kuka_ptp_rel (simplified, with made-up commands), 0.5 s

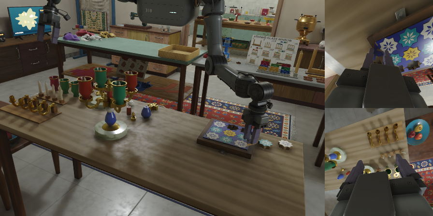R joints 109 92 -102 121 -82 -7 130, 405 -473 357, 31 -3 -95, -19 -98 -3, 94. L joints 13 10 32 78 17 -95 -93, 431 537 71, 0 0 -100, -68 -73 0, 30. Torso joints 515. Base. Camera 1406 461 605, -86 -28 -42, -33 94 6

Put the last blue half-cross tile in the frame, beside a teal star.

L: PTP_REL {A1 -9.24, A2 -2.17, A3 0.08, A4 10.65, A5 20.61, A6 -2.83, A7 10.39}
L: GRIP(25.6)
